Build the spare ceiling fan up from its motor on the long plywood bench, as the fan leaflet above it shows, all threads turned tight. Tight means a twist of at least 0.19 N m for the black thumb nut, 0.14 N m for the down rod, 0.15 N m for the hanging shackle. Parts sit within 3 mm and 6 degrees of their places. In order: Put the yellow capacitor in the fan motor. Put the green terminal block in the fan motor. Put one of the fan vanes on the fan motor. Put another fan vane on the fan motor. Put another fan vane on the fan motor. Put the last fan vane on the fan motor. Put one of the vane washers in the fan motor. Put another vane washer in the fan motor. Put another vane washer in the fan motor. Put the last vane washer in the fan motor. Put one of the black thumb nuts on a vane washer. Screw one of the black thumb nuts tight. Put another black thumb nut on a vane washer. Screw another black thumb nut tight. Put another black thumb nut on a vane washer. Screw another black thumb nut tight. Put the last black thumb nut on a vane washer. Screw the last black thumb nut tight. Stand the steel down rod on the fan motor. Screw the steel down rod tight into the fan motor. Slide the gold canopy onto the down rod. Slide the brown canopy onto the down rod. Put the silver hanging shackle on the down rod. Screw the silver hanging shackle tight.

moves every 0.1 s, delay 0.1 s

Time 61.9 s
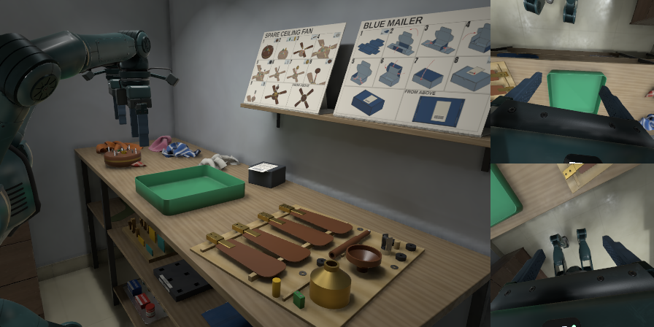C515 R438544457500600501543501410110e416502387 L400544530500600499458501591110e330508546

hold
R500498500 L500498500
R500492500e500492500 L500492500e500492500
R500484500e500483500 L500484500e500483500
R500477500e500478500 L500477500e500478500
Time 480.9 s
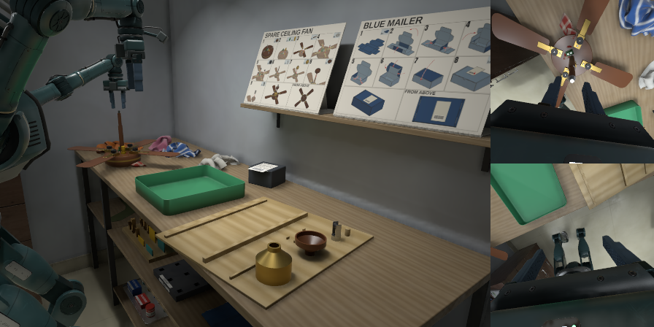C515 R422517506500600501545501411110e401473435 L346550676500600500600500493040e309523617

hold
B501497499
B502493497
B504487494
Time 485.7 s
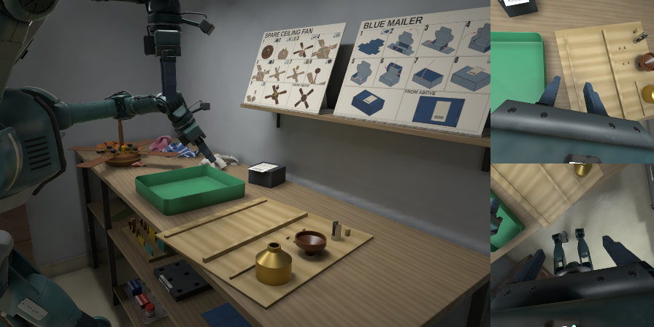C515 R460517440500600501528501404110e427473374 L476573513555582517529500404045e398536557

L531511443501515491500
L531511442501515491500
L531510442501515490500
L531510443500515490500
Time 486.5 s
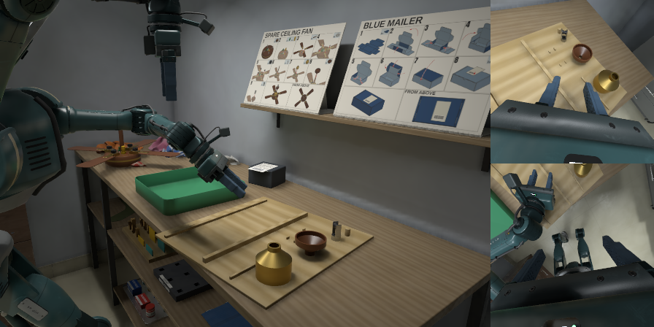C515 R460517440500600501528501404110e427473374 L501582467575566491488500401045e418544534

L528510447498514492500
L525511452498513492500
L522512458498511493500
L518513467498509495500
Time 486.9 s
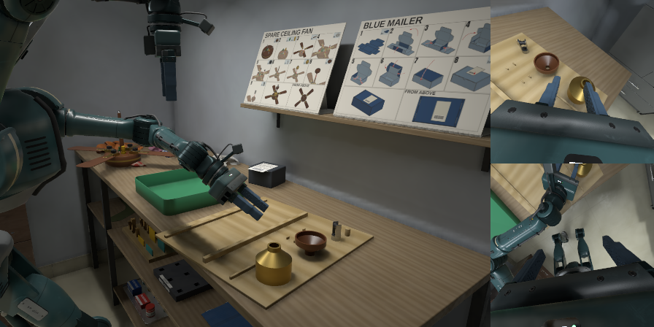C515 R460517440500600501528501404110e427473374 L513587441578555471465500406045e425551515

L514513476498507496500
L508509488
hold
hold
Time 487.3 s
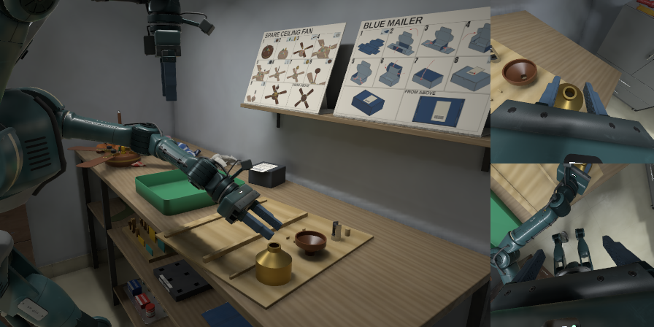C515 R460517440500600501528501404110e427473374 L518591432578550463457500409045e426553508

hold
L501501501
hold
L500506500
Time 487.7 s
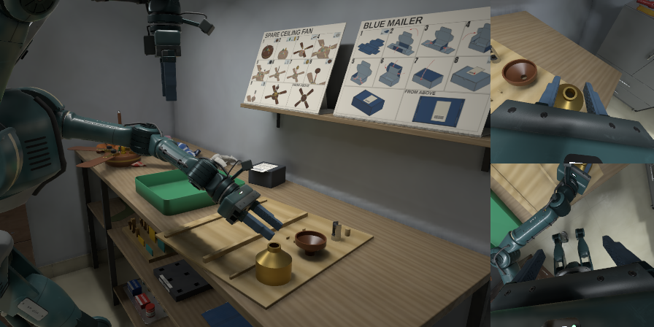C515 R460517440500600501528501404110e427473374 L518592433578550463458500409045e426553508

L500516499
L501521498
L501518499
L500511500
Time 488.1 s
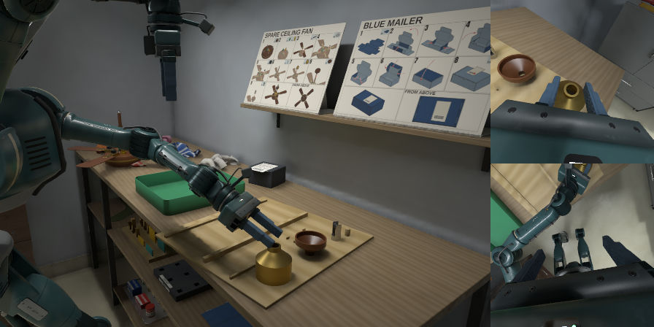C515 R460517440500600501528501404110e427473374 L518598432578550463458500409045e425557506

L500505500
hold
hold
L500500500500500500460
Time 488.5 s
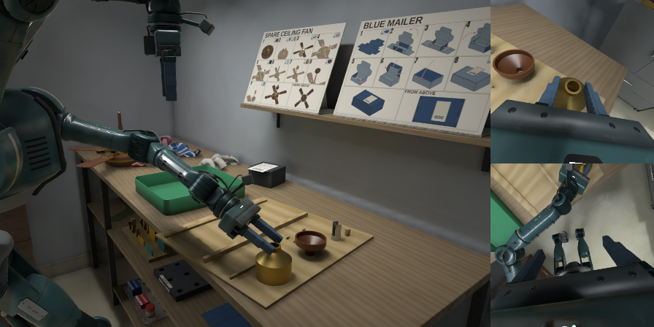C515 R460517440500600501528501404110e427473374 L518600432578550463458500409045e425558506

L500500500500500499460
L500500500500500499460
L500500500500500500463
hold
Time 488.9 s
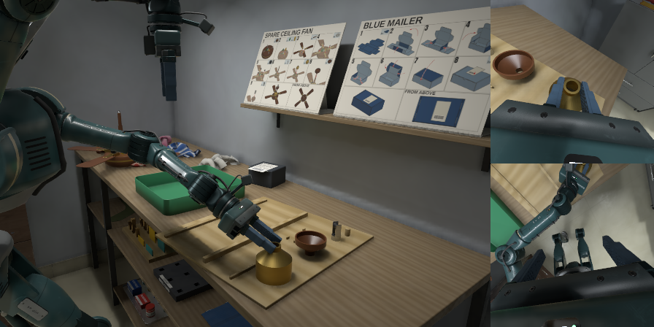C515 R460517440500600501528501404110e427473374 L518600432579550463458500409030e425559506

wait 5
L500501501
hold
hold
hold
L500484501
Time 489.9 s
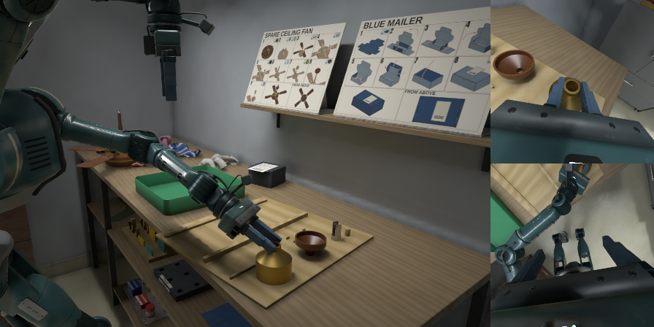C515 R460517440500600501528501404110e427473374 L518600432579550463458500409030e425559506

L500465504
L501451510500498500500
L502450518500496500500
L505454530500495500500
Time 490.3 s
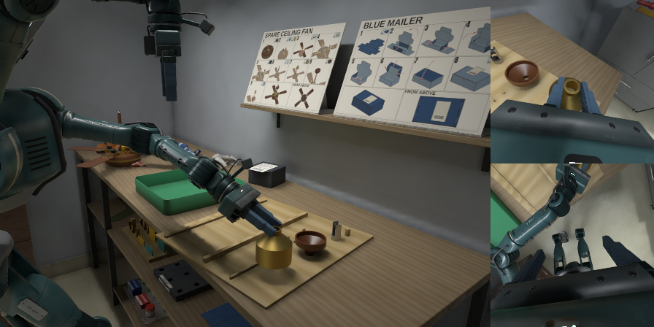C515 R460517440500600501528501404110e427473374 L519585435579550465460500408030e426548512

L507461542500493500500
L508471552500490500500
L508480559500489500500
L509487564500488500500
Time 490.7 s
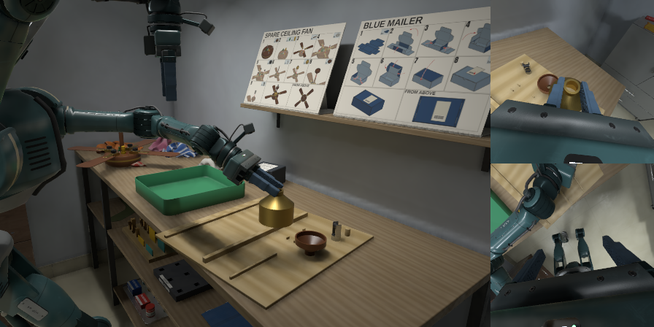C515 R460517440500600501528501404110e427473374 L521570454583550475471500404030e423541524

L510491566500488500500
L510492565500488500500
L509492565500488500500
L508492565500487500500
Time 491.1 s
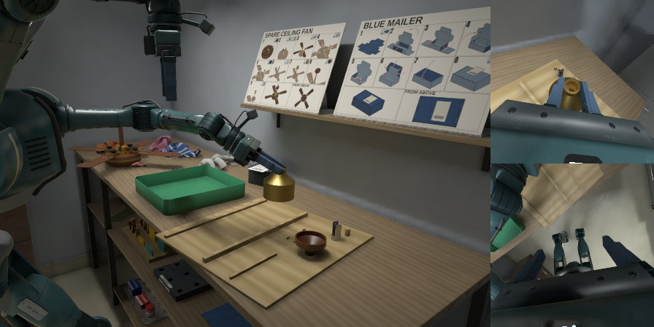C515 R460517440500600501528501404110e427473374 L525566482586550490488500401030e418539534

L508492566500487500500
L507492566500488500500
L505492566500488500500
L503492565500487500500
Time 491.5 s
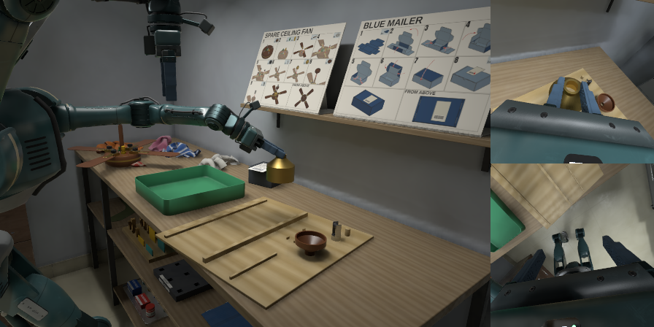C515 R460517440500600501528501404110e427473374 L528563510586550505506500400030e414537541

L501491565500487500500
L498491566500488500500
L495491566500488500500
L492490565500488500500e488493512
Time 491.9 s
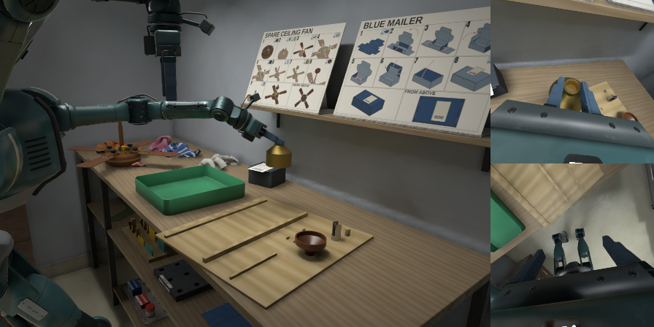C515 R460517440500600501528501404110e427473374 L528559538584550521524500403030e409536547

L489490564501488500500e490492511
L486490563501488500500e489493511
L483490562500488500500
L478488562500487499500
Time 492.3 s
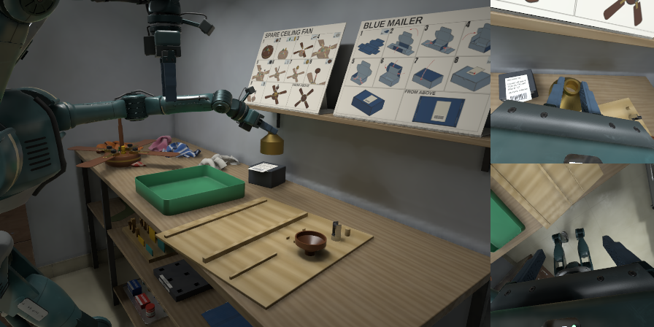C515 R460517440500600501528501404110e427474374 L524556562580550534539500408030e406533550

L474489560500487500500
L470489558500488500500
L467489556500488500500
L462489553500488500500
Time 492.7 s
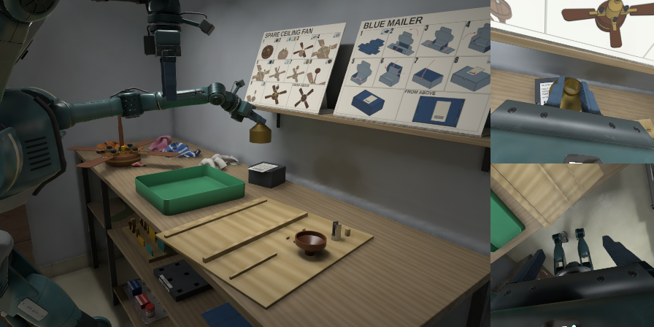C515 R460517440500600501528501404110e427473374 L512550591571550549557500418030e397532558

L459488551500488500500
L455488547500488500500
L452488544500488500500e470494516
L449489541500487500500e468494515
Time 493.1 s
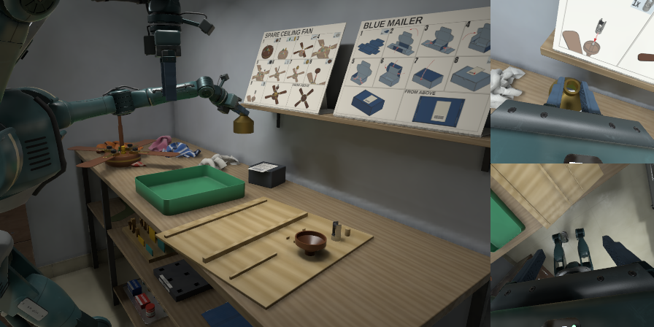C515 R460517440500600501528501404110e427473374 L496546609563550559569500427030e389531563

L447489538500487500500
L445490534500488500500
L443489531500488500500
L441489528500488500500
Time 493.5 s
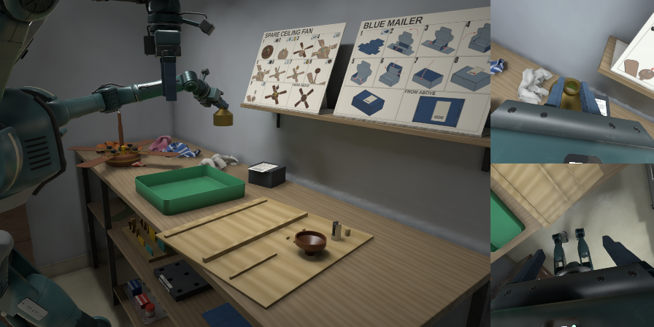C515 R460517440500600501528501404110e427473374 L474541626551550570581500441030e374529569

L439490525500488500500
L438490523500488500500
L438490520500487501500
L437491518500487501500
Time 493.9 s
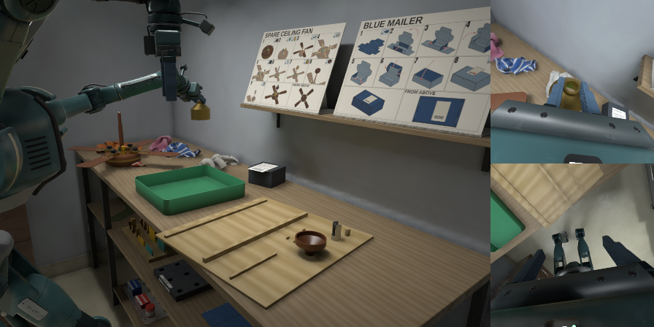C515 R460517440500600501528501404110e427473374 L444536637536550579591500458030e354531573

L436491515500488500500
L435491514500488500500
L435491512500487500500
L436492511500487500500
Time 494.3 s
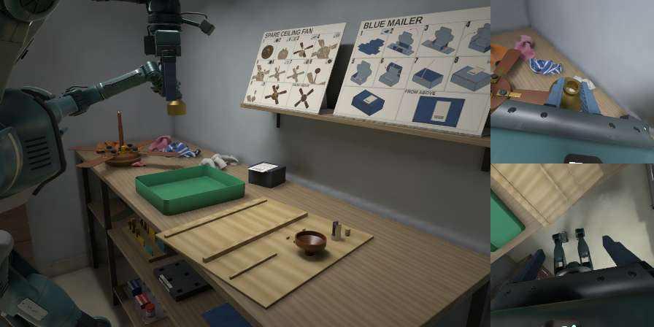C515 R460517440500600501528501404110e427473374 L417533644521550584597500475030e339533572

L436492510500488500500
L436492510500488500500
L438493509500488500500e475508493
Re499501501 L444495508500489500500e480510493
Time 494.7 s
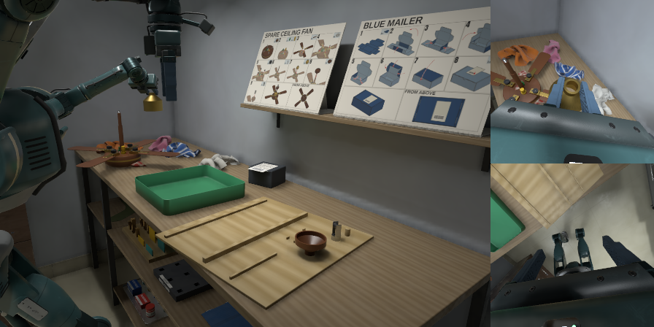C515 R460517440500600501528501404110e427473374 L393530647508550586600500491030e329536570

L452497507500491500500
L461502506500493500500
L469506504500494501500
L483504502
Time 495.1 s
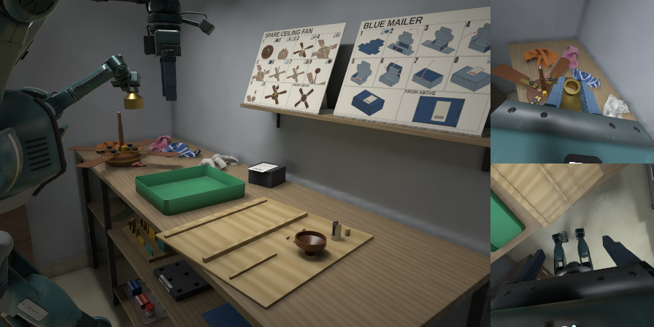C515 R460517440500600501528501404110e426473374 L372529650496550587600499504030e321539566

hold
L500500500
hold
L499500502
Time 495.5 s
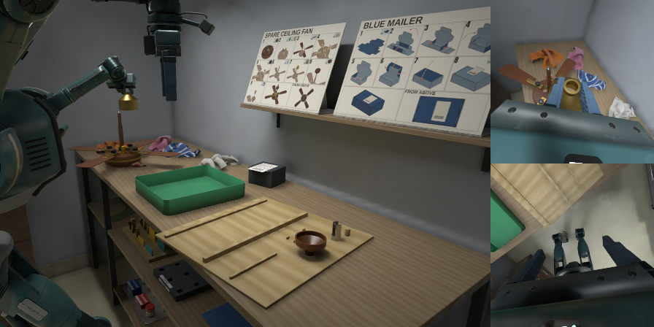C515 R460517440500600501528501404110e427474374 L367530651494550587600500507030e319540565

L491500512
L482500523
L475501530
L473501532
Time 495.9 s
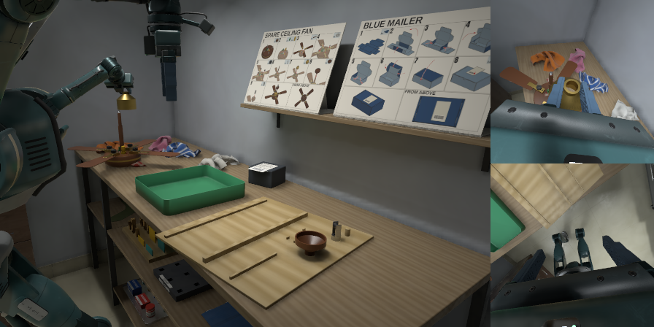C515 R460517440500600501528501404110e427474374 L361530659494550586600500507030e319539566

L473501533
L473502533
L476507530
L480514525501500500500
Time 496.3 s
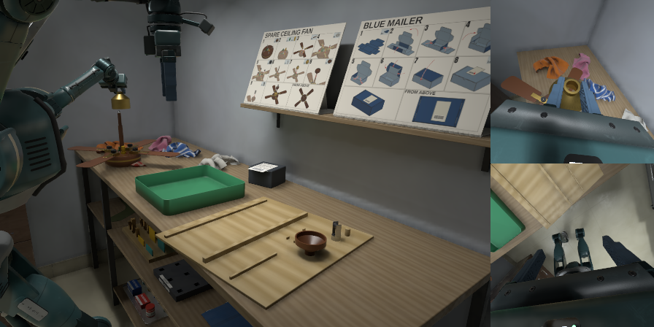C515 R460517440500600501528501404110e427474374 L350531673494550586600500507030e322538567

Re500499500 L487525516e497505499
L494534507e491508496
L499537502e488508494
L500535500
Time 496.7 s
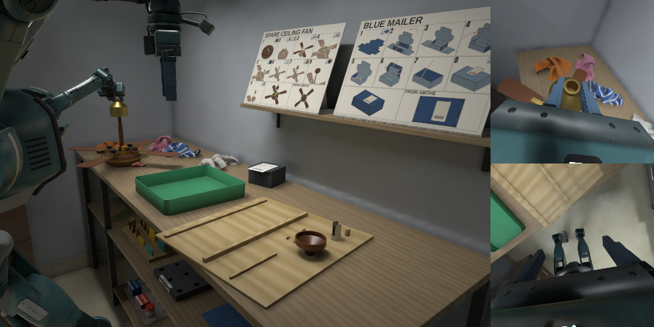C515 R460517440500600501528501404110e427473374 L346544677493549587600500508030e319540566

L500531500
L500527500
L501524500500500500500
L501521500
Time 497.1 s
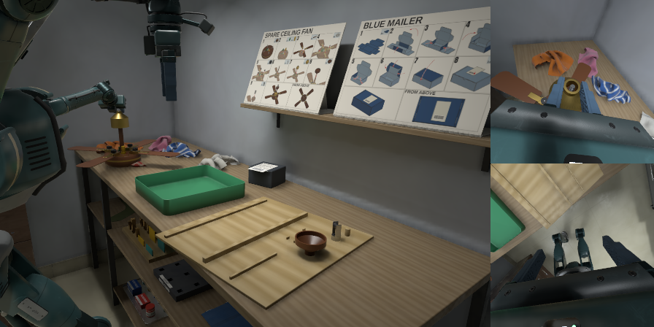C515 R460517440500600501528501404110e427473374 L346555677493549587600500508030e316541564

L500516500
L500510500
L500505499
hold
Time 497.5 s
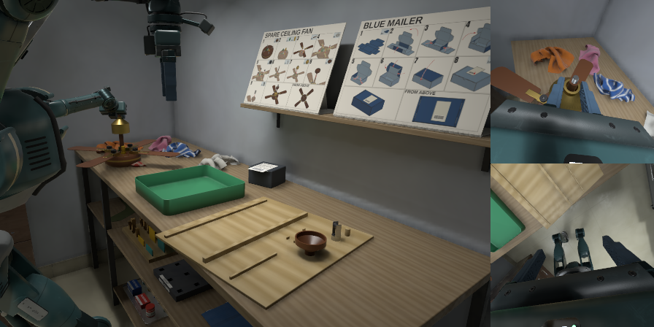C515 R460517440500600501528501404110e427473374 L346561677493549587600500508030e315542564

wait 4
L500499500
hold
hold
hold
L499507501
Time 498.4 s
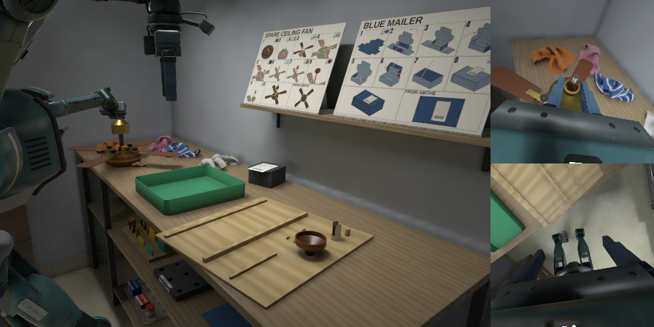C515 R460517440500600501528501404110e427473374 L346561677493549587600500508030e315542564

L499515502
L499518502
L500515501e500504499
L500509500
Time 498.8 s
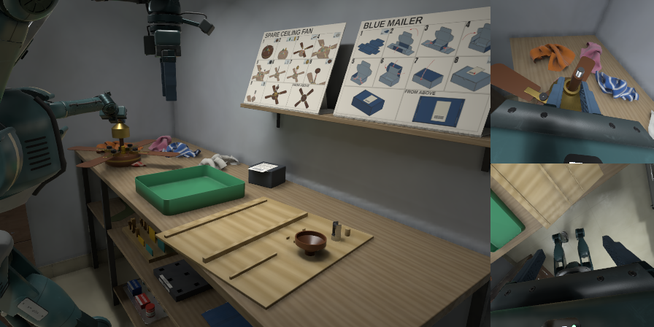C515 R460517440500600501528501404110e427473374 L346567678493549587600500508030e315542564

hold
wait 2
L499500501
L499497501
hold
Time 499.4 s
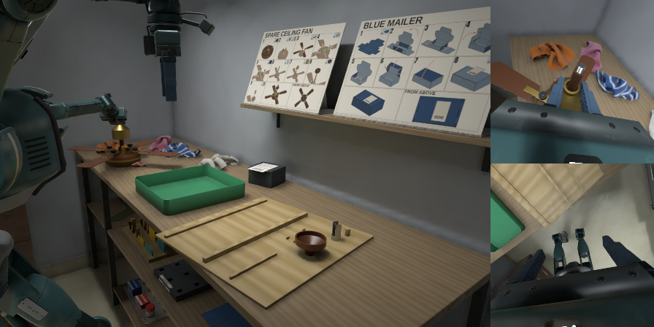C515 R460517440500600501528501404110e427473374 L346568677494549587600500507030e315543563

hold
hold
hold
L500502501
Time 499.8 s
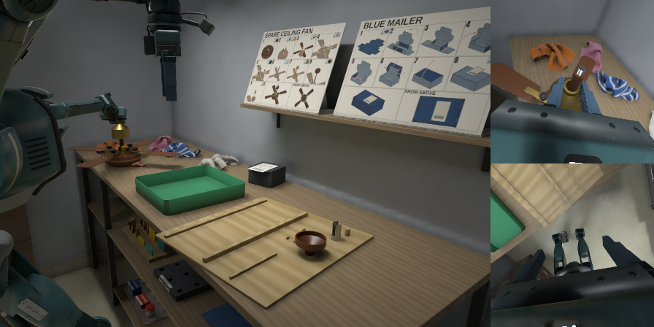C515 R460517440500600501528501404110e427473374 L346567678493549587600500508030e315542564

L501504501501500500500
hold
hold
L499503501
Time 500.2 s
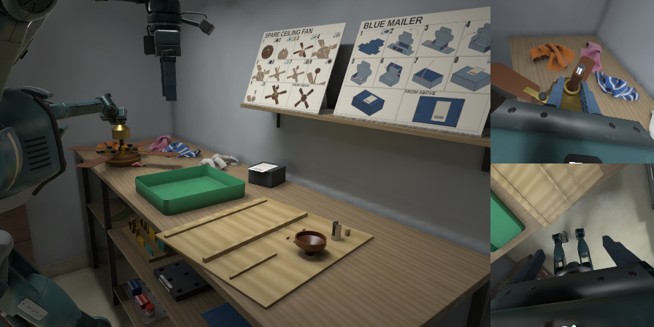C515 R460517440500600501528501404110e427473374 L346568678494548587600500507030e315542564

hold
hold
L499500501
L499497501
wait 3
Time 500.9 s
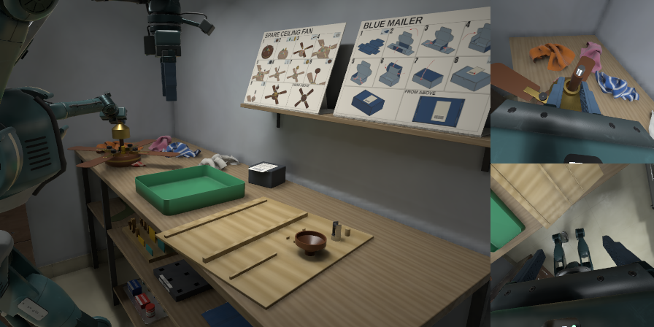C515 R460517440500600501528501404110e427473374 L346567678493549587600500508030e315542564

hold
L500502500
L500505499
L500504499499500500500
hold
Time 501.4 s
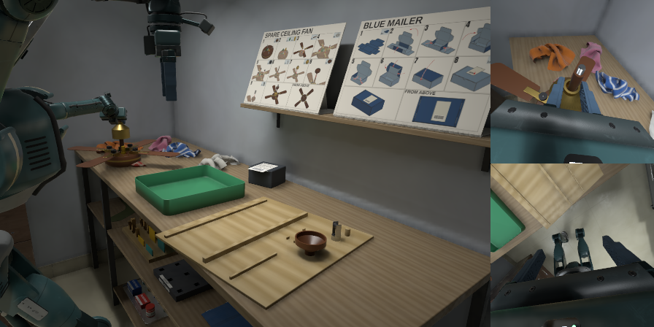C515 R460517440500600501528501404110e427473374 L346568677493549587600500507030e315542563

hold
hold
L500499500
L499496500
hold
